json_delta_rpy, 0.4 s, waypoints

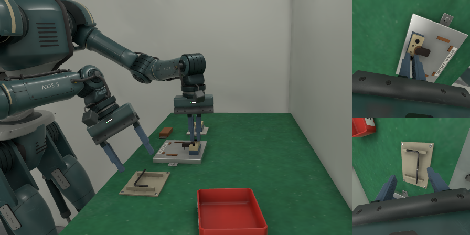R 409 -217 64, 49 0 -87, -85 -24 -47, 70. L 522 2 53, 1 0 -100, -100 -8 -1, 7. Base. Camera 654 -930 336, -19 95 -23, 98 19 -4

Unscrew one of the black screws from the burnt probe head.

{"right": {"position": {"x": 19.0, "y": -9.5, "z": 9.0}, "rotation": {"roll": -7.8, "pitch": 0.5, "yaw": 16.3}, "grip": 0.73}, "left": {"position": {"x": -0.4, "y": 0.9, "z": 1.1}, "rotation": {"roll": -0.8, "pitch": 0.5, "yaw": 50.6}, "grip": 0.00}, "base": {"forward": -0.1, "left": 0.0, "turn_left": 0.0}}
